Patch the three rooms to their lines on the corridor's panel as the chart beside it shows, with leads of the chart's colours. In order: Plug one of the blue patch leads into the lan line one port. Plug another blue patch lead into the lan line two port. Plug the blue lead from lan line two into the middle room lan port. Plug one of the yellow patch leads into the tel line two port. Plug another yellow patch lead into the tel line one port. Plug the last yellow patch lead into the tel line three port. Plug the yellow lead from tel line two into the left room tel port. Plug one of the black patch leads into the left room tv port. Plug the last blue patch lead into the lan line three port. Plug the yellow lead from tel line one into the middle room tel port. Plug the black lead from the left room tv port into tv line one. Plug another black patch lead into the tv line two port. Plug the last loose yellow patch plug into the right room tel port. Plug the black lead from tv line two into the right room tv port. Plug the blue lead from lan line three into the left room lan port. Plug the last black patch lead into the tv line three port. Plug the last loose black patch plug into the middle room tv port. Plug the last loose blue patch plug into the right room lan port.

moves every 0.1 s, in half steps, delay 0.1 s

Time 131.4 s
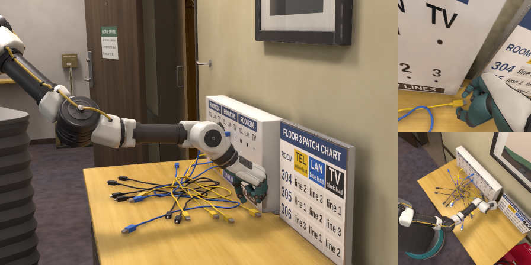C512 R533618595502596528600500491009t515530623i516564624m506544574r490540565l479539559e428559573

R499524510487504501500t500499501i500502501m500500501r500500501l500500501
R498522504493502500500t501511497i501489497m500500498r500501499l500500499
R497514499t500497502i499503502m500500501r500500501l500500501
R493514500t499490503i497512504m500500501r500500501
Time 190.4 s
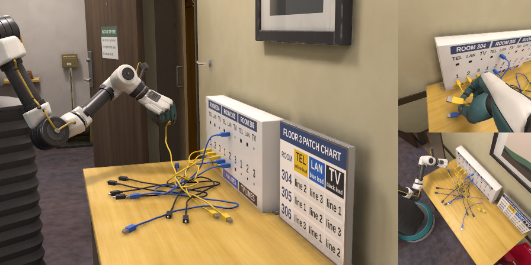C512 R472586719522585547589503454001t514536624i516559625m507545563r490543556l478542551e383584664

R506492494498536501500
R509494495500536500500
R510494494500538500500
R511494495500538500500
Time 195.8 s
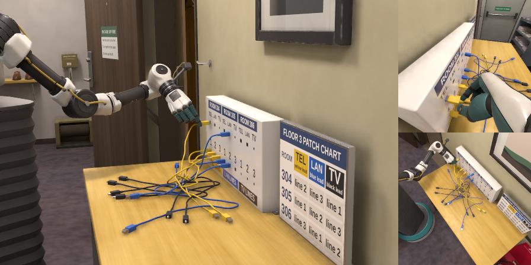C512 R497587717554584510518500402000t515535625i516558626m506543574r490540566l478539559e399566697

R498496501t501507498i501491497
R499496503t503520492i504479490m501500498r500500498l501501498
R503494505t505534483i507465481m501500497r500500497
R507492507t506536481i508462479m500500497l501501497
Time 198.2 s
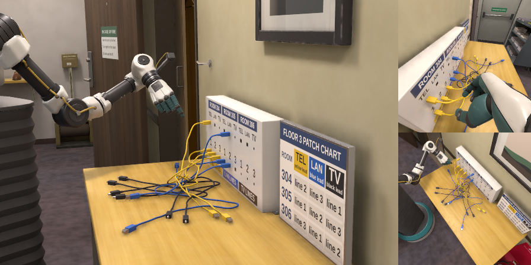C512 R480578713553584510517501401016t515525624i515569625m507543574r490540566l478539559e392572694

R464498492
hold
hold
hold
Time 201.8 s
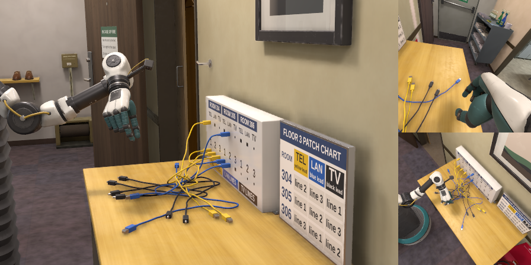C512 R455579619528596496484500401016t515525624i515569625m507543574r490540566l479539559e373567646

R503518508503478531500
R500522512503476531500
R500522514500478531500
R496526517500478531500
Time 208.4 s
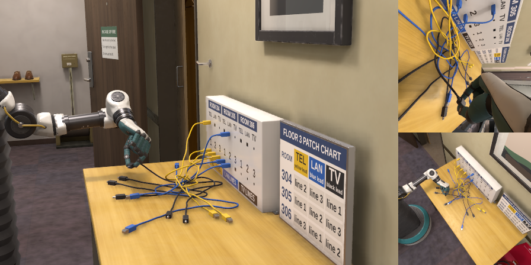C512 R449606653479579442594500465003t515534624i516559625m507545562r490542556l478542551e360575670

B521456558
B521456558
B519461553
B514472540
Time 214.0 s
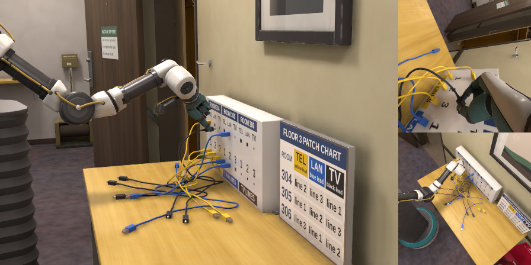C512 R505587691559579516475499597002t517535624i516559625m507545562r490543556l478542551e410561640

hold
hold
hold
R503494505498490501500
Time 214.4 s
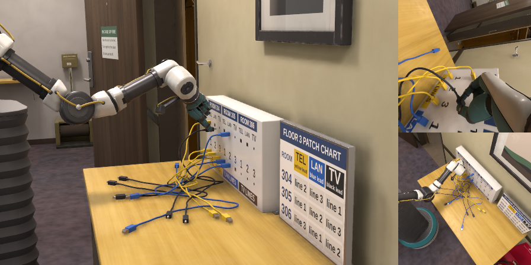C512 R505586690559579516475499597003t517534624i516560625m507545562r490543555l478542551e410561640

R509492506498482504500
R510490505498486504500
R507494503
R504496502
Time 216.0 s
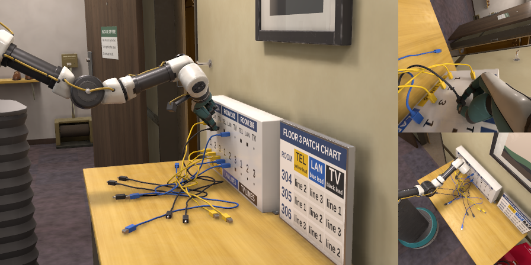C512 R510586692554581521464500593002t517535623i516559624m507545562r490543555l478542551e418550644

hold
hold
R501496502499500498500t500513496i502487496
R499496503t500499500i500499500
R497498502499502498500t500498500i500502500
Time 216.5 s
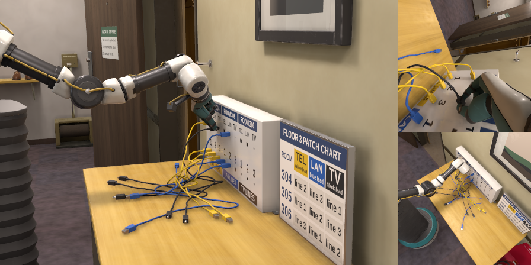C512 R510586692555581521463501593002t517535624i516559625m507545562r490543555l478542551e418550644

R495500503501506497500t500498500
R487502498502510496500
R476500496502514496500
R471500495501512497500
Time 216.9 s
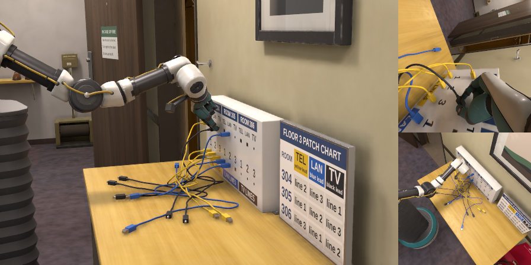C512 R509586692557580519467501594006t517532624i516561625m507545562r490543555l478542551e416554643

R472498496501508497500
R482496497
Rt499499500m500500502r500499502l500499501
R498496501t499498500i500501500m500499507r500498506l501497503
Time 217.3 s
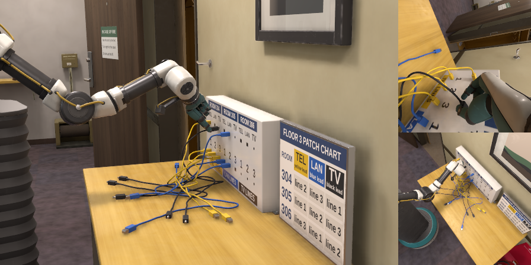C512 R505587691559579516473501596006t517532624i516561625m507545562r490543555l478542551e410561640

Rt498498500m500499505r500499504l500499504
Ri500502501m499499507r500497504l500499503
R497496502t499504501i500498501m499499507r500499506l500499506
R499498503502500499500l501499505
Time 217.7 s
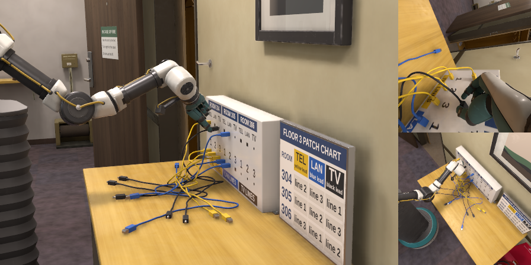C512 R505587691559579516473501596008t515530624i516563625m507544568r490541561l478540554e410561640

R501500502t500504500i500494500m500500503
R501498502t500504500i500494500
Rt499500500
R499496503t501512496i502488496m500500499r500500499l500500499
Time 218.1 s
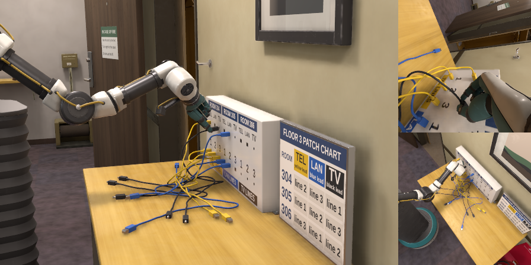C512 R505587691559579517473500596002t515534625i516559626m506543574r490540566l479539559e410561641

R501494502t502526489i504477489m500500497r500500497l500500498
R504490500t504537481i507467480l501500497
R508488502i505469481m500500497r500500497
R512490504t502533483m500500497r500500497l501501498
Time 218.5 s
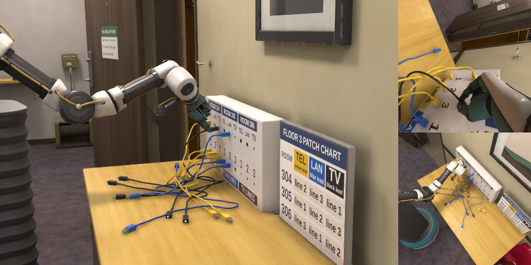C512 R505587691559579517473500596000t518539623i519554625m506543572r490540564l479539557e411561641

R517490504m500500497r500500497l500500498
R521492503m500500497r500500497l500500498
R519496505
R521496503m500500497r500501497l500501498
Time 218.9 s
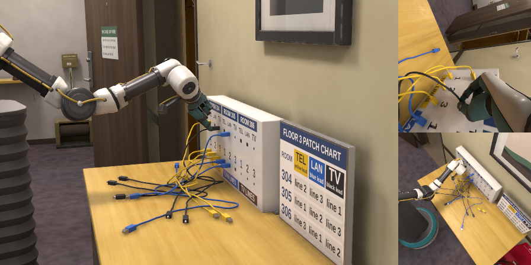C512 R506586691558579517472500596000t517539623i517554624m506543568r490540560l479539555e412559642

hold
R521496503m500500497l500501498
Rm500501498r499501499
hold
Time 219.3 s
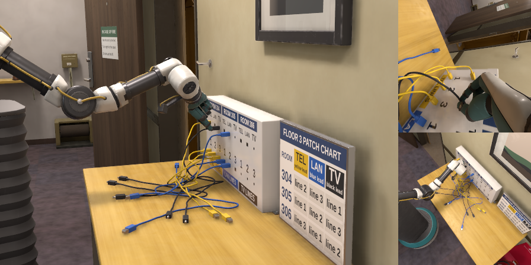C512 R506586691558580517472500596000t518539623i518554625m506544565r491541557l479541552e413558642

hold
R509498504501502497500t502529486i504472485l500501500
R501496502500500500500t499513495i501488494m500499503r500500503l500500502
R498496501t498493500i499507500m500499507r500499504l500499503
R498494501t498486501i498514501m500499506r500499508l501498506
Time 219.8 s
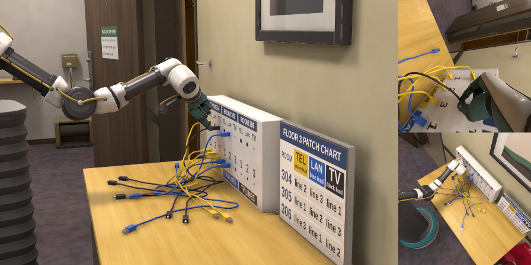C512 R506586691557580517472499596000t517539623i517555624m506544566r490541559l478541553e413558642

R493478500501500497500t498484501i498515501
R482460494t498487501i498512501m500500502l501499504
R468444482498502501500t499496500i499503500m500500502r500500502l500500502
R455438469499502506500t500501500i500499500m500500502
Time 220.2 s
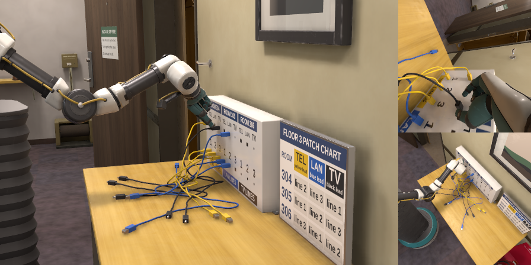C512 R505581690558579517472499596019t515523624i515571625m506543571r490540565l479539559e412560640

R443442450498504508500m500500502
R432454436497506514500i500498500m500500502
R425472424496508517500
R425490420496508517500m500501501
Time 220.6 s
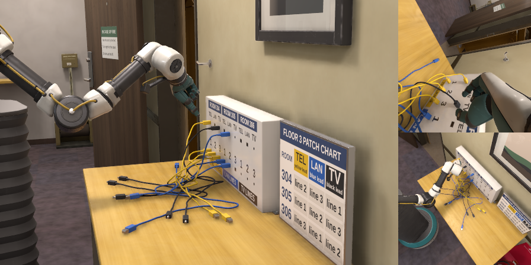C512 R493571679553583514476500597016t515525624i515569625m506543573r490540566l478539559e409564629

R424504415496508517500
R428512418497508518500
R434516423497508518500
R442520433497508518500
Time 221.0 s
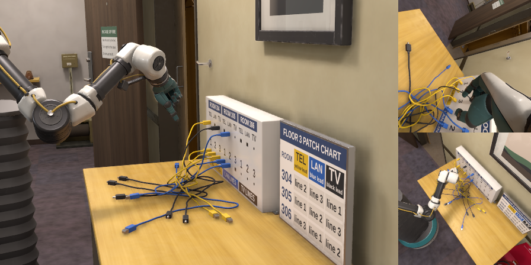C512 R476574660543590508482500598016t515525624i515569625m507544574r490540566l478539559e401562597

R454518448497506518500
R465514463498506515500
R480506479
hold
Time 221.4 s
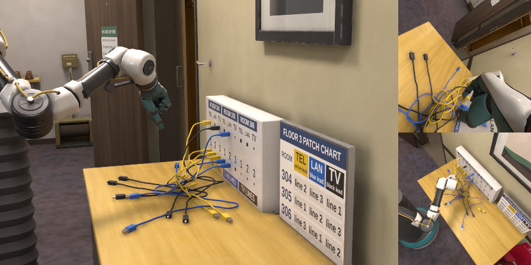C512 R469577651535594505486500599016t515525624i515569625m507544574r490540566l478539559e397555584

hold
R499498503498500501500
hold
hold
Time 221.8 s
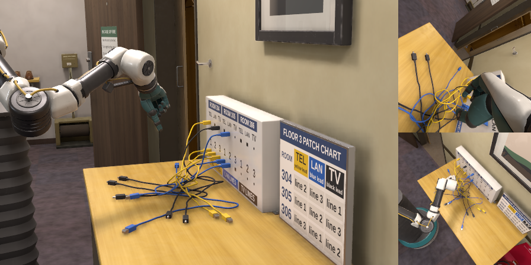C512 R469577651534594505487500599016t515525624i515568625m507544574r490540566l478539559e396554582

hold
hold
hold
R499498503
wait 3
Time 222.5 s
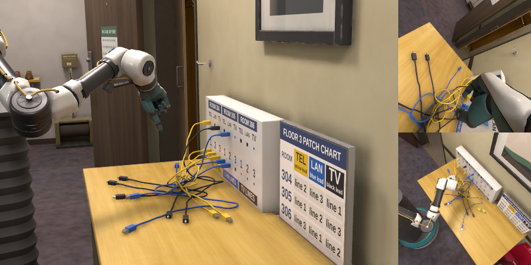C512 R469577651534594504487500599016t515525624i515568625m507544574r490540566l478539559e397554582

B499498503
B497492512
B494483524
B490475535
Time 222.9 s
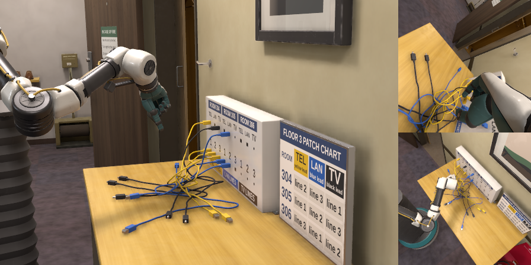C512 R469577653534594505484500599016t515525624i515568625m507544574r490540566l478539559e398554582

B488470542
B487467547
B488467547
B489469544
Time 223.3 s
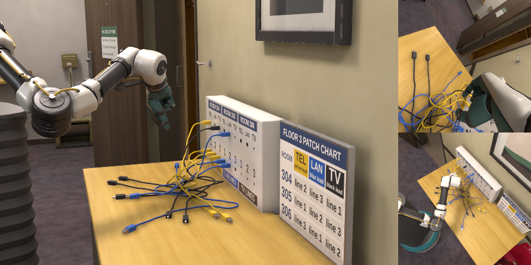C512 R473578657532594510471500596016t515525624i515568625m507544574r490540566l478539559e411554578

R496496509500500500500 B490474538
B493481528
B496489516
B498496507
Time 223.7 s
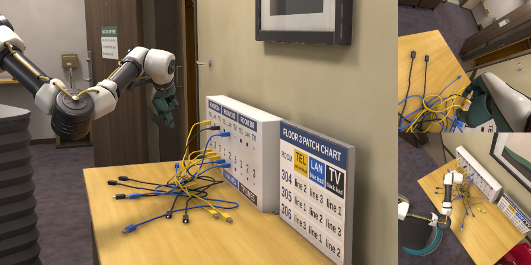C512 R476577662531594513462500592016t515525624i515569625m507544574r490540566l478539559e423555577

B495495510
B490488521
B485480532
B482475540
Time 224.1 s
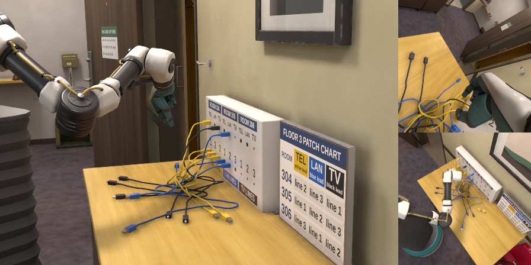C512 R474577666531594515456500590016t515525624i515568625m507544574r490540566l478539559e428554576

B480472545
B479471547
B481473545
B484476539
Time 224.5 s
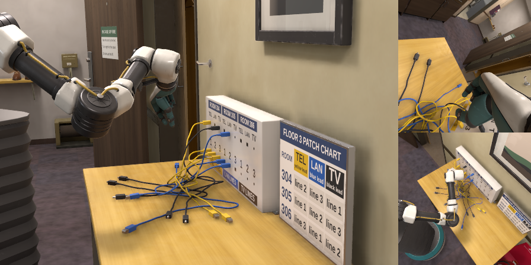C512 R474578668528594519445500584016t515525624i515568625m507544574r490540566l478539559e437554576

B487482530
B492489519
hold
hold
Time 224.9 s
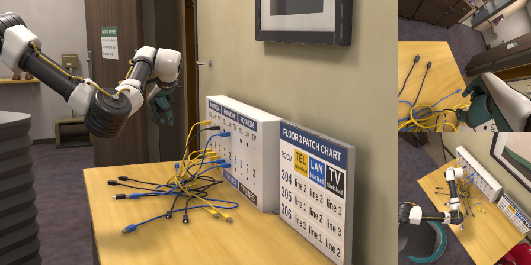C512 R472577672527594521439500579016t515525624i515568625m507544574r490540566l478539559e444555577

R498498508 B500500500
R506502510498502501500
R512506509496504505500
R508512505493508511500
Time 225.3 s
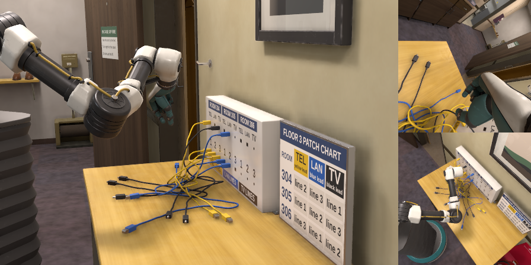C512 R473578674526594520439500580016t515525624i515568625m507544574r490540566l478539559e444555578

R499514498489510516500
R493520488485514521500
R489524479482516525500
R489528471484518527500
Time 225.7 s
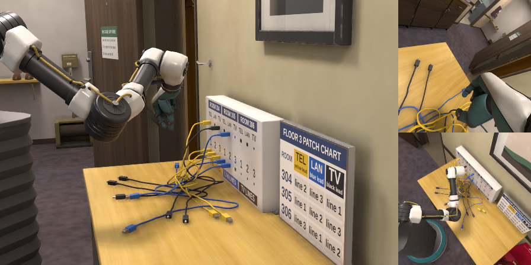C512 R473582672515598510446500584016t515525624i515568625m507544574r490540566l478539559e443558584

R486528466485518526500
R486530462486516527500
R483532461486516527500
R482534459487516529500
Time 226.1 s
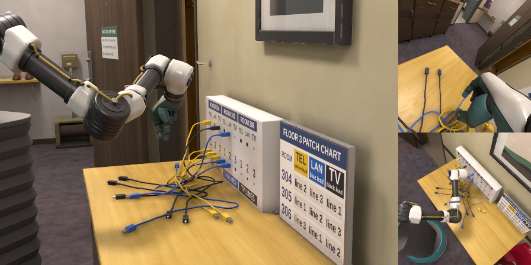C512 R470589664496600499456500590016t515525624i515568625m507544574r490540566l478539559e443557580

R480534456487516529500
R481536453489516528500
R479538452489518528500
R477542448490518530500
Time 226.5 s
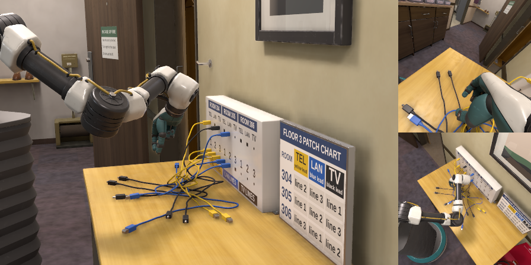C512 R465598654473596491469500595016t515525624i515568625m507544574r490540566l478539559e444552569

R475544445492516529500
R473548441493516530500
R473550441494516528500
R474548446495512522500
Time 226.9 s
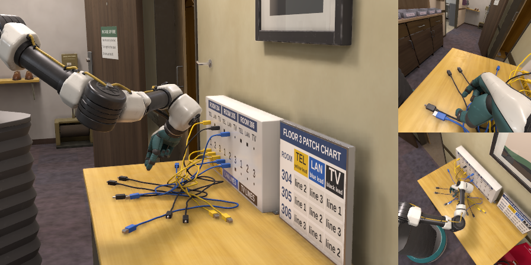C512 R460606643455589490479500598016t515525624i515568625m507544574r490540566l478539559e443548563

R475544452497508514500
R480536463498504508500
R484526474
R490514487
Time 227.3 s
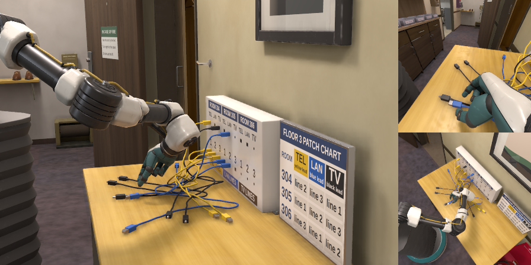C512 R455615634446584491484500599016t515525624i515568625m507544574r490540566l478539559e442546557

hold
hold
hold
R496514512498498513500
R493530523495494526500
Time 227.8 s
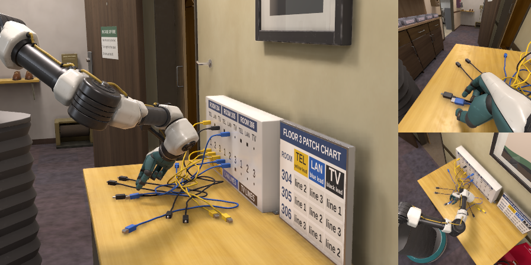C512 R455616633446584491484500599016t515525624i515568625m507544574r490540566l478539559e441546556

R492534521496494524500
R495526508
R498516497
R497508495
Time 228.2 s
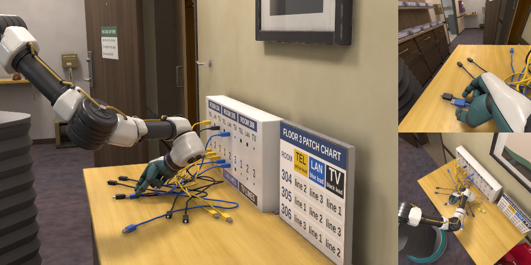C512 R454623636436575488481500598016t515525624i515568625m507544574r490540566l478539559e436560567

R499502491
R500500488
R503498489
R501498490
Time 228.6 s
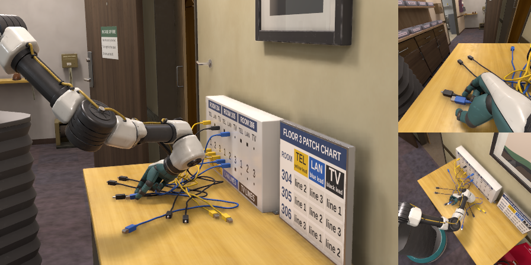C512 R454624634436576488481500598016t515525624i515569625m507544574r490540566l478539559e436560567

R500502493
R498504497
R497506499
R497504499
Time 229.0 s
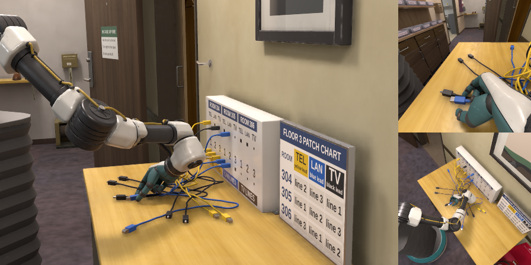C512 R454625632436576488481500598016t515525624i515569625m507544574r490540566l479539559e436560566

hold
R497502499
hold
Rl501500500
hold
R496502505500494500500t500511500i500489500
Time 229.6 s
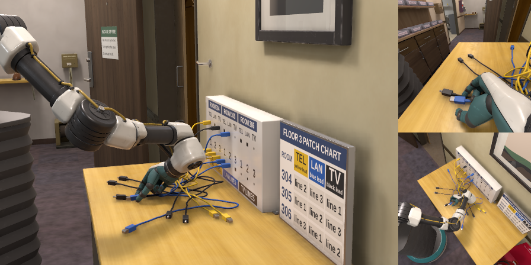C512 R454625632436576488481500598016t515525624i515568625m507544574r490540566l479539559e436560567

R496502512498484501500
R494502513498480501500t500506500i500493500
Rt500507498i501490497m500500499r500500499l500500499
R496498500t501518494i503481493m500500497r500500497l500500498
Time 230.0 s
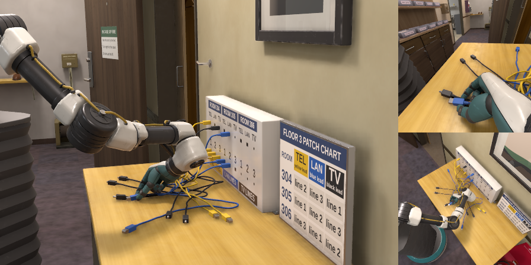C512 R454625634437575483473499596004t515533624i515561626m506544574r490540566l479539559e436563572

R496490498t503528489i505473488l500500497
R498476497t503527488i505473487m500500497r500500497
R500462500t503524490i505476489m500500497r500500497l501501498
R504456502499500498500t501516495i502484494m500500497r500500497l501501498
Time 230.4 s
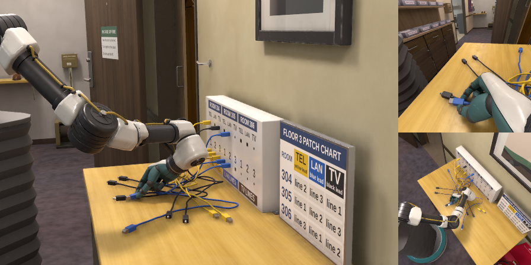C512 R454624634437575482472500596001t515535624i516559625m507544571r490540563l479539557e436563572

R508460505t501512497i502487496m500500497r500500497l501501498
R508470505t501512496m500500497r500500497l500500498
R504484502m500500497l500500498
Ri502488496m500500497r500501497l500500498
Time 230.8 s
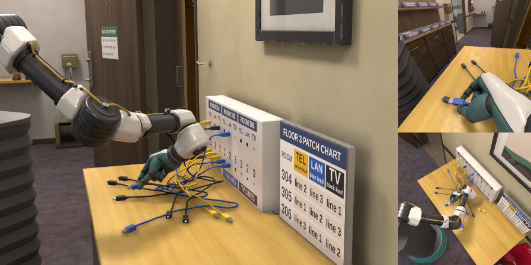C512 R455617634437576481472500596002t515534624i516559626m507544567r490540560l479540554e439559569

hold
Rm500500497l500501498
R498496504
R506494513500502500500i502487495m500501499r500501499
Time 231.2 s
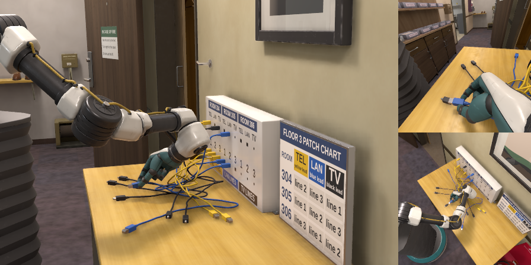C512 R456616634437576481472500596002t515534624i516559626m507544564r490541557l479541552e439558569

R514490522500508500500
R520490528500516500500
R520490528500524500500r499502499
R521490527500532500500
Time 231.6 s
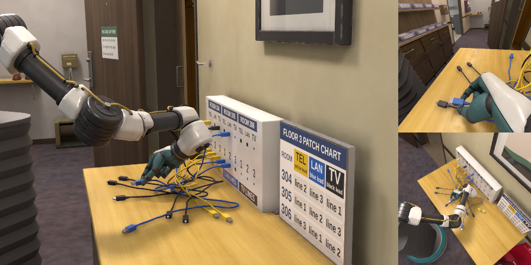C512 R458615638436576485477500597003t515534624i516559625m507545563r490542556l478541551e439559572

R524490523499536503500
R523490521499538503500
R522490520501538502500
R522490520500540500500
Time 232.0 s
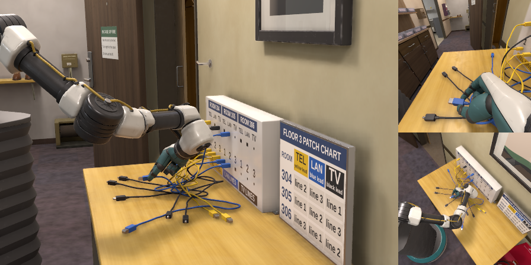C512 R463613644433574500501500600003t515534624i516559625m507545563r490543556l478541551e440556569

R520492518500538500500
R520494513501538502500
R520494513501538502500
R519492512501538502500
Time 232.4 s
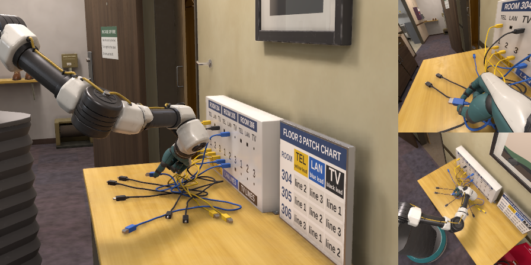C512 R468612648435574518527500596003t515534624i516559625m507545563r490543556l478541551e441551562

R517492513501538502500
R518494510500540500500
R518496510500540500500
R518494510500538500500
